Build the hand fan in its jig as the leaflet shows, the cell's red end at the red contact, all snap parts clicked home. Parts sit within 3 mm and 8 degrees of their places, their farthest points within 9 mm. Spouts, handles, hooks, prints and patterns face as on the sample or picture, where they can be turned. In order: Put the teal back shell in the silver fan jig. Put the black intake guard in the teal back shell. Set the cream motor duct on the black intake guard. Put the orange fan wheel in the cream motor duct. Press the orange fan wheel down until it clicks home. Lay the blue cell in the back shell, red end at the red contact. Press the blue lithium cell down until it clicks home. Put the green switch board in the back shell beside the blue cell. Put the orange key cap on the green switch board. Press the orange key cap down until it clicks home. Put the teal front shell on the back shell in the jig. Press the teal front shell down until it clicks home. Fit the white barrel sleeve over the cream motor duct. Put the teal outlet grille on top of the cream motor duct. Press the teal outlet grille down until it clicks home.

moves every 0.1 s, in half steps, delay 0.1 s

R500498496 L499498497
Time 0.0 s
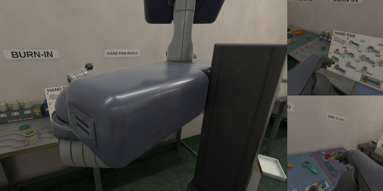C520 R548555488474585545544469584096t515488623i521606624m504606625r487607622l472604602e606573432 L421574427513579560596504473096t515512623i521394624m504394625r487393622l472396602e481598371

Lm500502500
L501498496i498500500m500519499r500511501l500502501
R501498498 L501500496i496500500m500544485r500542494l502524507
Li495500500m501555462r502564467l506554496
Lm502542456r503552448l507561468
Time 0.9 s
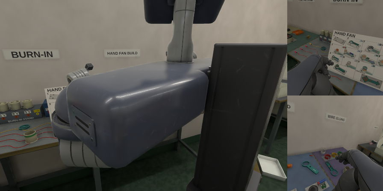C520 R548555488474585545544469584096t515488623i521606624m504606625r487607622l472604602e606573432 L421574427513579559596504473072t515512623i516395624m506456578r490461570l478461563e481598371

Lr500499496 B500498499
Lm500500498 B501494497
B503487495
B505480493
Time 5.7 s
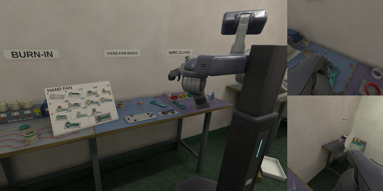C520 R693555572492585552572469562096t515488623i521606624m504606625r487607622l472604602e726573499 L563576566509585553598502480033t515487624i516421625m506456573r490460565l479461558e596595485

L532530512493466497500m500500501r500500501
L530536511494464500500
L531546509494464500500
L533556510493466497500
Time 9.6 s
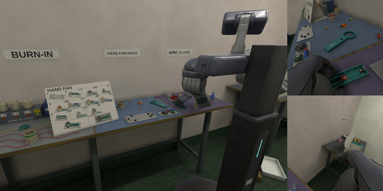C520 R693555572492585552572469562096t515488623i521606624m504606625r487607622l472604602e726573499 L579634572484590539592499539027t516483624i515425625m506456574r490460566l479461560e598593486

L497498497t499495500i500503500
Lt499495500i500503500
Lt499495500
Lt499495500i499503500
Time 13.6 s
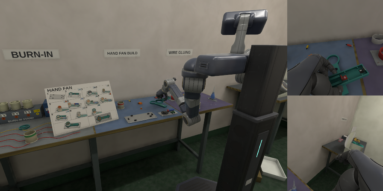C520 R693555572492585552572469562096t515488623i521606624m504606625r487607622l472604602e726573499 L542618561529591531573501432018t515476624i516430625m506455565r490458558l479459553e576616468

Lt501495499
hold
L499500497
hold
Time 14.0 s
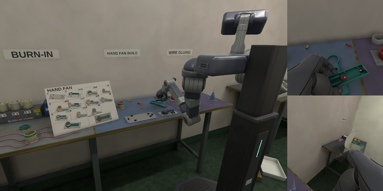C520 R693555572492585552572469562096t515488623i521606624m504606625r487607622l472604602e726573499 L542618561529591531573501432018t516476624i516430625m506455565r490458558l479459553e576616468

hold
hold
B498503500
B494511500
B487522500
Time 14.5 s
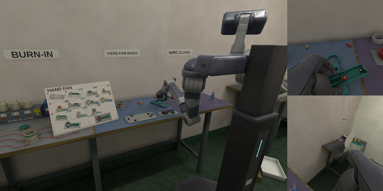C520 R693555572492585551572469562096t515488623i521606624m504606625r487607622l472604602e726573499 L542618560528591531573501432018t516476624i516430625m506455565r490458558l479459553e576616468

L494498493 B481533501
B475541501
B472548501
B469552501
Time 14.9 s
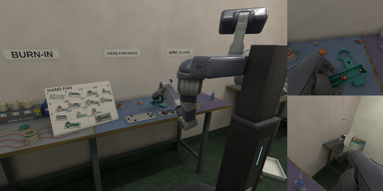C520 R682554556492585552572469562096t515488623i521606624m504606625r487607622l472604602e717573487 L531618545528591531573501432018t516476624i516430625m506455565r490458558l479459553e567616455

B469553501
B470551501
B472548501
B475542501
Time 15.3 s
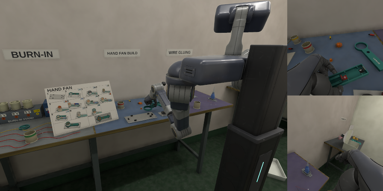C520 R666554534492585552571469563096t515488623i521606624m504606625r487607622l472604602e702573465 L515618522528591532573501432018t516476624i516430625m506455565r490458558l479459553e552616433

B481533501
B487522501
B493511501
hold
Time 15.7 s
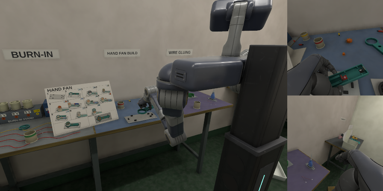C520 R656554521492585552571469563096t515488623i521606624m504606625r487607622l472604602e692573450 L506618509529590532574501432018t516476624i516430625m506455565r490458558l479459553e542616419

hold
hold
L500498496
hold
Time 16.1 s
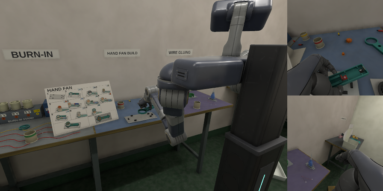C520 R658555523491585551571469563096t515488623i521606624m504606625r487607622l472604602e691573450 L507618510528591531574501432018t516476624i516430625m506455565r490458558l479459553e541616418

hold
hold
hold
L494496498500504500500
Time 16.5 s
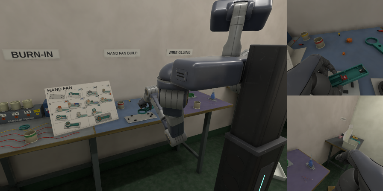C520 R657555522492585552571469563096t515488623i521606624m504606625r487607622l472604602e691573450 L507618510528591532574501432018t516476624i516430625m506455565r490458558l479459553e541616418

L487494495500510500500
L478496492500518500500
L469502491500524500500
L463508490500530500500
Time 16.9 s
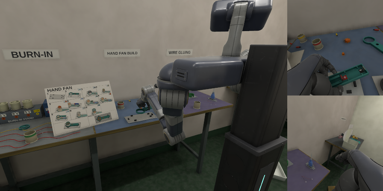C520 R657555522492585551571469563096t515488623i521606624m504606625r487607622l472604602e691573450 L504618509531591528566501425018t516476624i516430625m506455565r490458558l479459553e540615419

L463514490500532500500
L465524491501530498500
L471534491501526498500
L481534493500516500500
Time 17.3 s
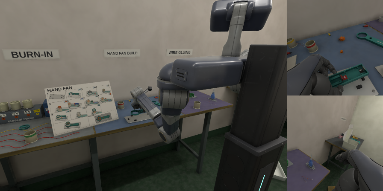C520 R657555522492585551571469563096t515488623i521606624m504606625r487607622l472604602e691573450 L496622507537591520548500412018t516476624i516430625m506455565r490458558l479459553e534614422

L491528496t501494499i500507499
L497514497500502500500t501495499i500505499
hold
L499500497
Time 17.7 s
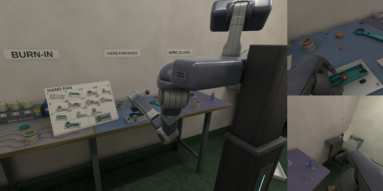C520 R657555522492585551571469563096t515488623i521606624m504606625r487607622l472604602e691573450 L494627506538591518543500410018t516476624i515430625m506455565r490458558l479459553e531615422

hold
hold
L498504499500502500500
L497510501500506500500
L496514500
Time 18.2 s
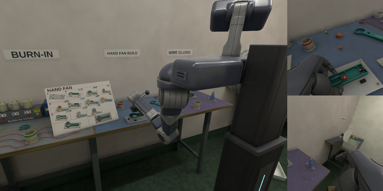C520 R657555522492585551571469563096t515488623i521606624m504606625r487607622l472604602e691573450 L494628507538591517542500409018t516476624i515430625m506455565r490458558l479459553e531615422

L496516499500502500500
L499516497
L501514498
hold
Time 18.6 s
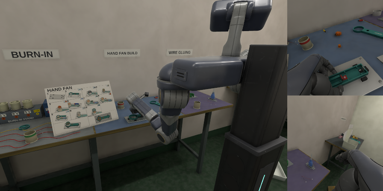C520 R657555522492585551571469563096t515488623i521606624m504606625r487607622l472604602e691573450 L494631507539591516540499408018t516476624i515430625m506455565r490458558l479459553e531615421

hold
Lt500495499
L499500497
Lt500496500i501504500
L499502497t500499500i500501500
Lt500501500i500499500
Lt500502500i500498500
L499500497t500504500i500496500
L499492497t500505500i500495500
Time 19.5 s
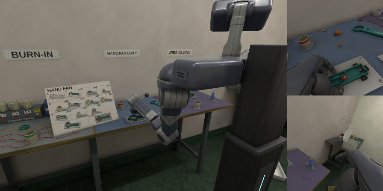C520 R657555522492585551571469563096t515488623i521606624m504606625r487607622l472604602e691573450 L494632507539591517540500408020t517477624i515429625m506455565r490458558l479459553e531615421

L501480498t499515500i500485500m500501504r500500502l500501502
L506464500502498501500t499521500i500479500m500500506
L516458502503492503500t499521500i500480500m500500506r500501506l500501505
L539466510504482508500i500488500m500500505
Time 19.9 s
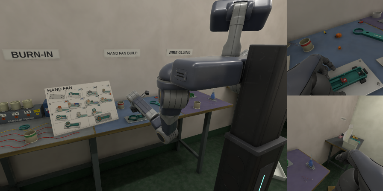C520 R657555522492585551571469563096t515488623i521606624m504606625r487607622l472604602e691573450 L495627507538591518541500409046t516494625i515411625m506456569r490459560l478460554e531615422

L562476517505472510500m500501504r500501505l501501504
L575482522505466508500r500500502l500500502e545510470
L579486523504464506500r500500502e545504476
L581490524504464501500l500500501e542498486
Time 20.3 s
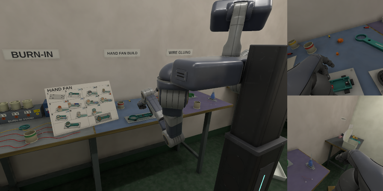C520 R657555522492585551571469563096t515488623i521606624m504606625r487607622l472604602e691573450 L508622512527592528560506420059t515504624i515403625m506457574r490460565l478461559e538617417

L582496527501464496500
L584500527501464492500
L584502527499464491500
L578506525499468491500
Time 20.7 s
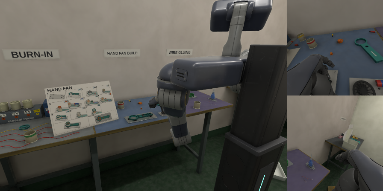C520 R657555522492585551571469563096t515488623i521606624m504606625r487607622l472604602e691573450 L527622519521591535579505439059t515504624i515403625m506457574r490460566l478461560e547615416

L567508521498472493500
L546512513500478496500
L529512509501486496500
L512508502
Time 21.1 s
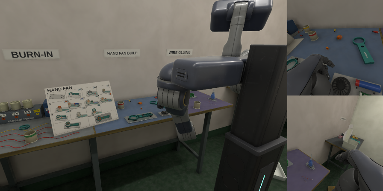C520 R657555522492585551571469563096t515488623i521606624m504606625r487607622l472604602e691573450 L540624524518591538590501456059t515504624i515403625m506457574r490460566l478461560e554611419

hold
hold
hold
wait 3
L497510497498502499500t500494500i500506500
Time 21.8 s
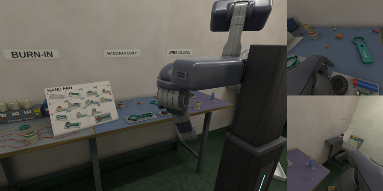C520 R657555522492585551571469563096t515488623i521606624m504606625r487607622l472604602e691573450 L541625524518590539590500457059t515504624i515403625m506457574r490460566l478461560e555610420

L495520496498506499500
L495528496t500495500i500506500
L500530496500502500500t500495500i500506500
L501524496t500495500i500506500
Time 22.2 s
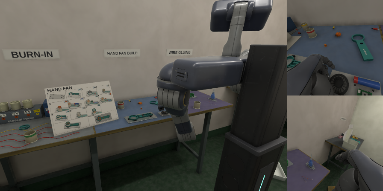C520 R657555522492585551571469563096t515488623i521606624m504606625r487607622l472604602e691573450 L540629524519591537589500454050t516498624i515409625m506457574r490460566l478461560e554612418

L501514498t500495500i500506500
L499506497t500495500i500506500
Lt500495500i500506500
Lt500496500i500505500
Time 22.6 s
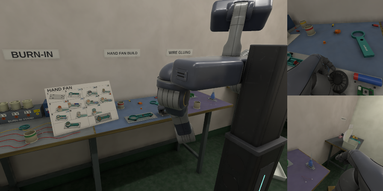C520 R657555522492585551571469563096t515488623i521606624m504606625r487607622l472604602e691573450 L540633524519591537589500454041t516493624i515416625m506457574r490460566l478461560e553613417

Lt499500500i500501500
Lt500496500i500505500m500500499r500500499l501500499
Lt500493500i500507500m500500497r500500497l501500497
hold
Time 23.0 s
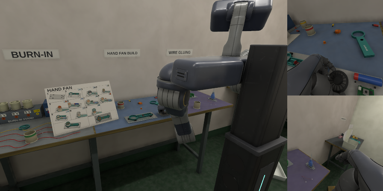C520 R657555522492585551571469563096t515488623i521606624m504606625r487607622l472604602e691573450 L540633523519591537589500454038t515491624i515419625m506457574r490460566l479461559e553613417

Lt501491500i501507500m500500497r500500497
Lm500500497r500500497l501500498
Li501508499m500500497l501500498
Lm500500497r500500497l500500498
L499490497m500500497r500500497l500500498
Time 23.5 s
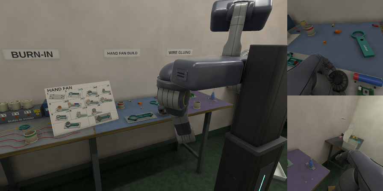C520 R657555522492585551571469563096t515488623i521606624m504606625r487607622l472604602e691573450 L540633524519591537589500454037t516490625i515419626m506457569r490460562l479461556e553613417

L497480497
L491470495m500499498r500499498l500499498
L480466490501498503500
L454468481502496507500
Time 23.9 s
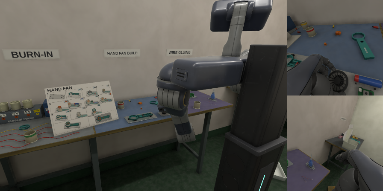C520 R657555522492585551571469563096t515488623i521606624m504606625r487607622l472604602e691573450 L539629523519591537589500454037t516490625i515420625m506456566r490460559l479460553e553612418

L430474471501494509500m500500499r500499499l500499499
L415482466502492507500
L411488464502492507500e482514485
L411492464502494507500e484512485
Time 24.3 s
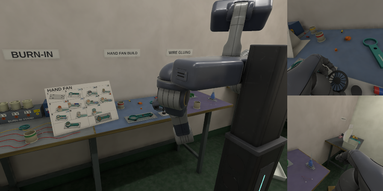C520 R657555522492585551571469563096t515488623i521606624m504606625r487607622l472604602e691573450 L526623518513591539591505458037t516490625i515420625m506456565r490459558l478459552e550614416

L411494464500494504500
L409496464499494502500
L409500464499494502500
L409504464499494497500
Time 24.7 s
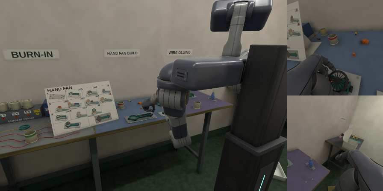C520 R657555522492585551571469563096t515488623i521606624m504606625r487607622l472604602e691573450 L506622510508592539592508462037t516490625i515420625m506456565r490458557l478459552e546617414

L409506464498494493500
L416510466499496491500
L430514471500498489500
L451514482501498492500
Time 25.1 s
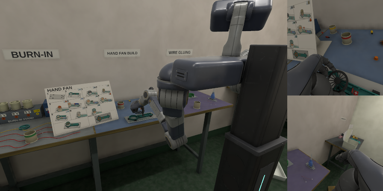C520 R657555522492585551571469563096t515488623i521606624m504606625r487607622l472604602e691573450 L486624503510592539594504466037t516490625i515420625m506456565r490458557l478459552e540617414

L472514489
L489510494501500498500
hold
hold
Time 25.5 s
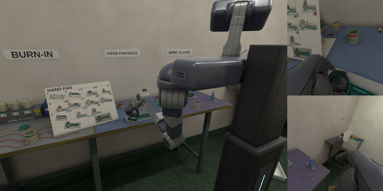C520 R657555522492585551571469563096t515488623i521606624m504606625r487607622l472604602e691573450 L479627500514591539594500466037t516490625i515420625m506456565r490458557l478459552e538618415

L499504497
L501512498
L501514496
L500510496
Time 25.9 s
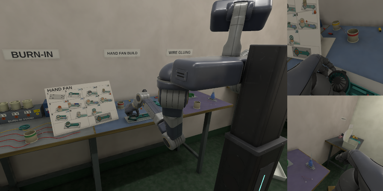C520 R657555522492585551571469563096t515488623i521606624m504606625r487607622l472604602e691573450 L480628500514591539594500466037t516490625i515420625m506456565r490458557l478459552e538618414

L499504497501500498500
hold
hold
Lt500496500i500504500
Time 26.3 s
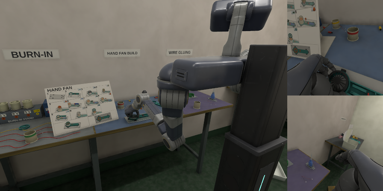C520 R657555522492585551571469563096t515488623i521606624m504606625r487607622l472604602e691573450 L480630500515591539594499466037t516490625i515420625m506456565r490458557l478459552e538618413

Lt500499500i500500501
Lt500502500i500498500
L499498497t500503500i500498500
L499494497t500504500i500497499
L499490497i500498500
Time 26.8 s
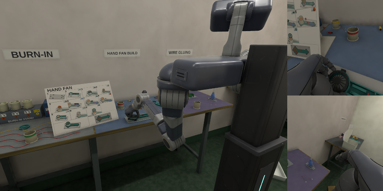C520 R657555522492585551571469563096t515488623i521606624m504606625r487607622l472604602e691573450 L480630500515591539594499466041t516493625i515417626m506456565r490458557l478459552e538618414

L499488497t500500499i500497500m500501504r500501502l500501502
L499488497t500499500m500500506r500503503l501503503
L499492497m500501507r500501506l501501505
Li500499500m500500505
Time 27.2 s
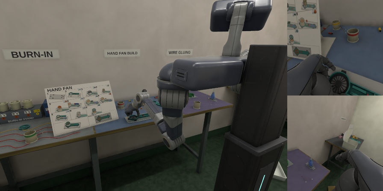C520 R657555522492585551571469563096t515488623i521606624m504606625r487607622l472604602e691573450 L480627500515591539594499466043t516493624i515414625m506457568r490460559l478460554e538618415

Lm500500504r500500503l500500502
Lr500500502l500500502
L501498498t500505500i500495500r500500502
L504488500499498502500t499509500i500491500l500500502
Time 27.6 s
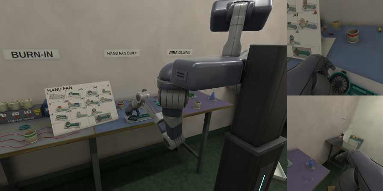C520 R657555522492585551571469563096t515488623i521606624m504606625r487607622l472604602e691573450 L480627500515591539594499466043t516493625i515413626m506457574r490460564l479461558e538618415

L515478501
L537472505500496504500r500500501
L560472512502494507500t500501500
L577476516500494506500e531494497
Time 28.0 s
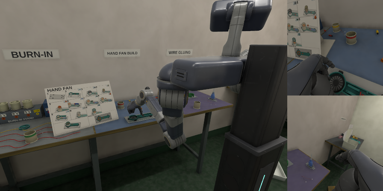C520 R657555522492585551571469563096t515488623i521606624m504606625r487607622l472604602e691573450 L487622502510591540595503469056t515502625i515405626m506456574r490460566l478461559e541617415

L585482517501494503500
L589490519502492501500
L589494519501492498500
L589498519500494496500
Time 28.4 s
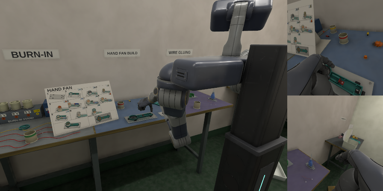C520 R657555522492585551571469563096t515488623i521606624m504606625r487607622l472604602e691573450 L504619506507591541596505474056t515502625i515405626m506456574r490460566l478461559e546616414

L587502520500494496500
L579506517500496496500
L566510512500496496500
L544510508
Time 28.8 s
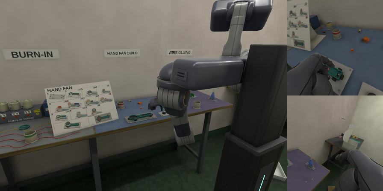C520 R657555522492585551571469563096t515488623i521606624m504606625r487607622l472604602e691573450 L523620510508591541598501478056t515502625i515405626m506456574r490460566l478461559e551614415

L525512503
L511508500501500498500
hold
hold
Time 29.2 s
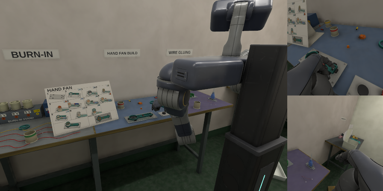C520 R657555522492585551571469563096t515488623i521606624m504606625r487607622l472604602e691573450 L528622512508591541598500479056t515502625i515405626m506456574r490460566l478461559e553613415

B500499500
B502494500
B505483500
B509471500
